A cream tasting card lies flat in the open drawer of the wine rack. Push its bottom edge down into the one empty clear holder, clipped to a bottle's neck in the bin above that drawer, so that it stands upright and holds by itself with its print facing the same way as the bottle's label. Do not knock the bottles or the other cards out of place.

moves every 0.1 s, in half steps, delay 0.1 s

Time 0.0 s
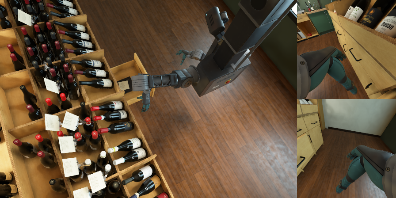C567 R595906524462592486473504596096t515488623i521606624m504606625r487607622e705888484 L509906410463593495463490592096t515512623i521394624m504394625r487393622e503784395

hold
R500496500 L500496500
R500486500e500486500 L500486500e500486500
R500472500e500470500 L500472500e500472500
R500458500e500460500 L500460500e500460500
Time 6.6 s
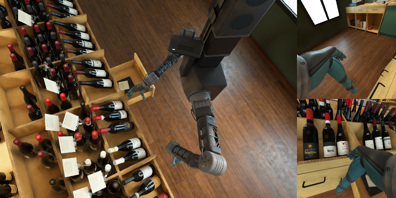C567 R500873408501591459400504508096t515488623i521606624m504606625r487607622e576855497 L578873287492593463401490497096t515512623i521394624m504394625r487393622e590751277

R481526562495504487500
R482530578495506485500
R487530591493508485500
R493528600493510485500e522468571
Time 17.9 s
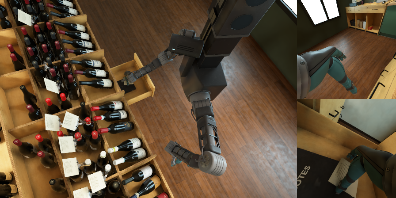C567 R475957492494600495475503597096t515487623i521606624m504606625r488607622e554853489 L578873287492593463401490497096t515512623i521394624m504394625r487393622e590751277

R494500520500500500500t500503501
R492504510498500500500t500503501
R488508503498500500500
R491506498
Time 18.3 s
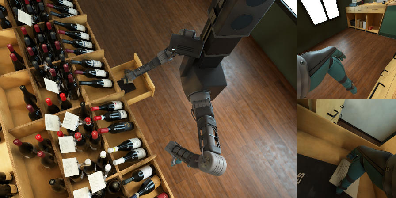C567 R473957496494600494475504597096t513486622i521606624m504606625r488607622e553852491 L578873287492593463401490497096t515512623i521394624m504394625r487393622e590751277

Rt503505502
Rt505506502
Rt506506502
Rt505504502i500495501m500494500r500494500
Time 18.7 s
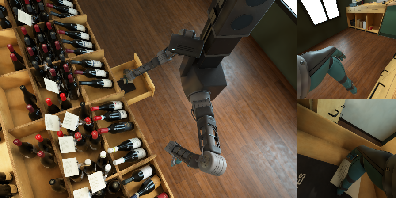C567 R473958496494600493475505597096t511486622i521606624m504606625r488607622e552852490 L578873287492593463401490497096t515512623i521394624m504394625r487393622e590751277

R499504496500502500500t504502501i500488501m500488500r500488500
R499504494i500486501m500488500r500488500
R500502492i500488500m500488500r500488500
R502502489t504512503i500500501m500499500r500495500
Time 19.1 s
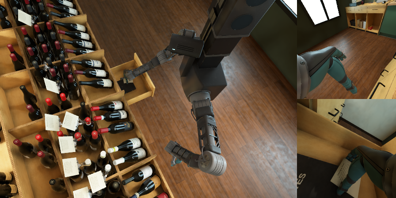C567 R473958496495600492475506597093t511486622i521593626m504595625r488595622e552852490 L578873287492593463401490497096t515512623i521394624m504394625r487393622e590751277

R501504487t504526504i500494501m500497500r500496500
R501504487t504541502i500485500m500494500r500498500
R502504491t506543500i499480499m500491499
R505506493502500500500t506542499m500492499r500495500
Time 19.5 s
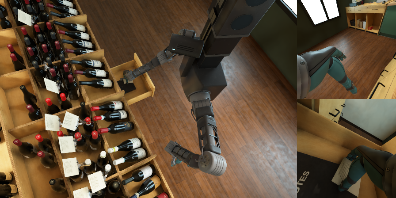C567 R473957493495599492475507597077t510496624i521588626m504589625r488590622e552852490 L578873287492593463401490497096t515512623i521394624m504394625r487393622e590751277

R507510494t506540496i499482498m500493499r500495500
R508512492t506540494i500480498m500493499r500495500
R508512490i500479498r500495500
R508512490502500502500t506535495i500481499m500497500r500495500
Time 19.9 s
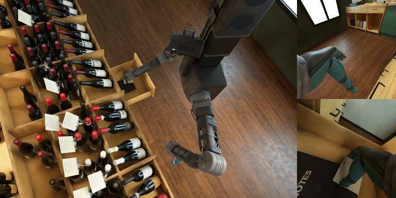C567 R473957493495599491475508597064t510504625i521586625m504580624r488585622e553852490 L578873287492593463401490497096t515512623i521394624m504394625r487393622e590751277

R508512490t505528498i500485500m500501501
R508512488t505519499i500490500m500503501
R508512488504500499500t504512500i500493501m500505501r500498500
Rt504508500i499495500m500505500r500499500
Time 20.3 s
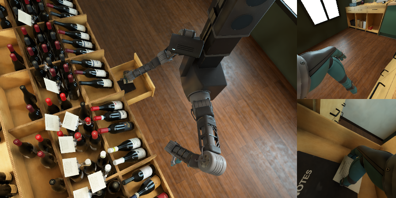C567 R473957492495599490476508597063t511506624i521586625m504580625r488582622e553852489 L578873287492593463401490497096t515512623i521394624m504394625r487393622e590751277

Rt504505500i499496500m500504500
Rt503504500i499496500m500503500r500499500
R508510490t503506501i500493501
R507506494t504520500i500488500m500497500r500497500
R506500499t505535496i500480499m500492499r500495500
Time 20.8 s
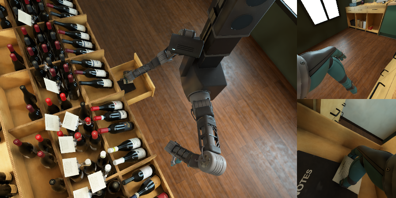C567 R473957492495599490475508597068t511504624i521588625m504586625r488583622e553852489 L578873287492593463401490497096t515512623i521394624m504394625r487393622e590751277

R504496501t505542493i499476498m500490499r500494499
R501494504t504544491i499475497m500490498r500494499
R504498509t505536490i499480496m500488498r500495499
R506500511t504529492i500487498m500491499
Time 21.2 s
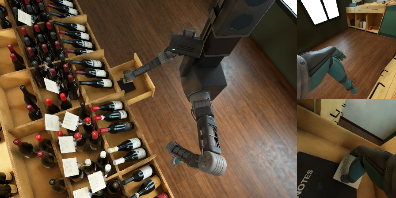C567 R472955492495599490475508597040t513519624i521572624m504576624r488577621e554853490 L578873287492593463401490497096t515512623i521394624m504394625r487393622e590751277

R505502511502500500500t504520495i500494500m500496500
R505504513502500500500t502512497i500501501m500501501r500499501
R503504514500500500500t501506499i500504502m500504502
R504504509500500498500t500498501i500505502m500505502r500500501
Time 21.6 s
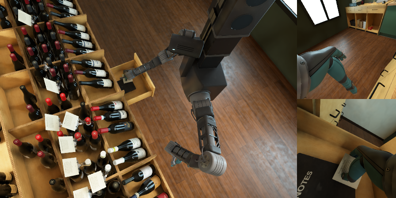C567 R472953493495599489475510596027t515525623i521566623m504568623r488574621e555853492 L578873287492593463401490497096t515512623i521394624m504394625r487393622e590751277

R503502505497500495500t500495501m500504501
R501500504494500491500t499496501i501500500r500499500
R500496502494500489500t499503500i500494499m500496500
R500490498492498490500t501505500i500495499
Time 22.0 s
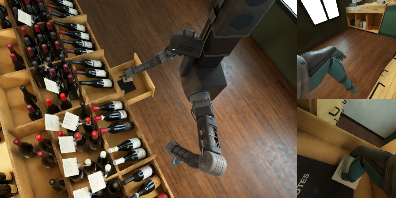C567 R473954495499599485476514596035t515522624i521571625m504573625r488574622e554852493 L578873287492593463401490497096t515512623i521394624m504394625r487393622e590751277

R497486495487498488500t501507499i500496499r500499500
R499484496483498487500t500502501i500498501m500497501r500495500e493494516
R499482496481498486500t500502501m500496500e492492518
R500486498483498487500i500498501m500495500r500495500
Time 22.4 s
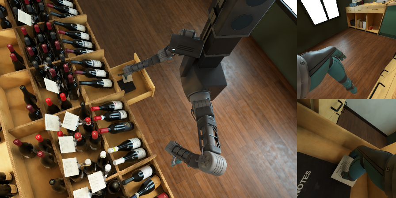C567 R473951494508597476477525594024t515528623i521566624m504569625r488572622e553851495 L578873287492593463401490497096t515512623i521394624m504394625r487393622e590751277

Rt500503499m500498499r500495500
R502500500498500498500t501517495i500490497m500495498r500496500
R502502500t500503499i500498499m500499500
Rt501509498i500494499m500497500
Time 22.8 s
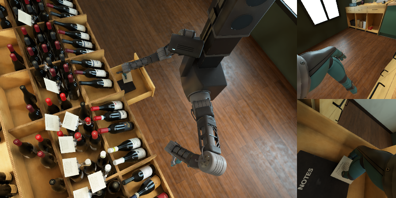C567 R473949493514594469477534591016t515532623i521562625m504564624r488565622e552851496 L578873287492593463401490497096t515512623i521394624m504394625r487393622e590751277

Rt499492503i500505502m500502502
Rt500499501i500501500m500501500
Rt499493502i500504501m500501501
hold
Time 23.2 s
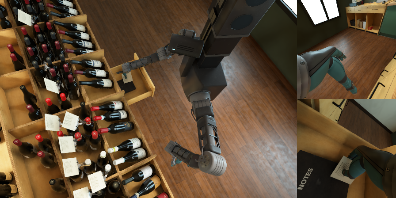C567 R473949493514594469477534591014t515534624i521561625m504563625r488564622e552851496 L578873287492593463401490497096t515512623i521394624m504394625r487393622e590751277

Rt500501501i500499501m500497501r500497500
R498494498497494497500t500504500i500495500m500494500r500495500
R495486495492488492500t500505500
R490482494489486488500t500505500i500494500m500494499r500495500
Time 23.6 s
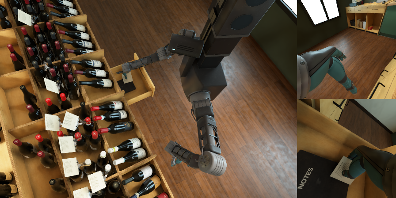C567 R473949493515594468476535591013t515533625i521561626m504561626r488562622e551850497 L578873287492593463401490497096t515512623i521394624m504394625r487393622e590751277

R490482492489486488500t500504500i500495500m500494500r500495500
R492484492491486488500t500504500i500495500m500495500r500495500
R492486492492486490500t500505500i500494500m500495500r500495500
R495490495492490493500t500505500r500495500
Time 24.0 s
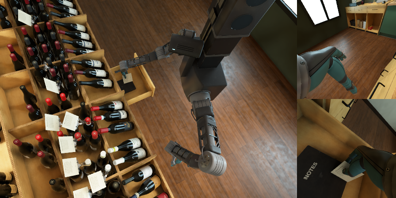C567 R472945491527589464470543585001t515538624i521554626m504554626r488556622e547849497 L578873287492593463401490497096t515512623i521394624m504394625r487393622e590751277

Rt500503499i500498499m500499499r500493500
Rt501504498i499498498m500499499
Ri499499498
Rr500499499
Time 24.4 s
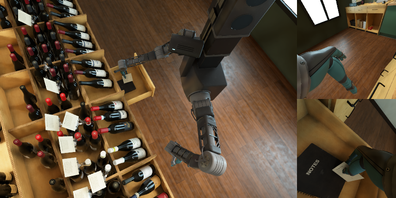C567 R471943490531587462468547582000t515538625i521551626m504552625r488550622e546848497 L578873287492593463401490497096t515512623i521394624m504394625r487393622e590751277

hold
hold
hold
R501482504498500498500
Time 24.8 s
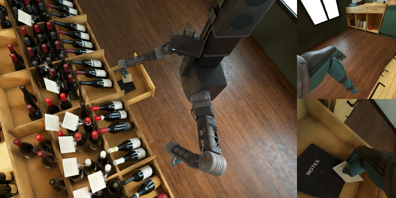C567 R471943490531587462468547582000t515540624i520554625m504552625r488549621e546848497 L578873287492593463401490497096t515512623i521394624m504394625r487393622e590751277

R502462510495498497500
R502442518493498497500
R499428525489498498500
R492414530484498501500t499503499
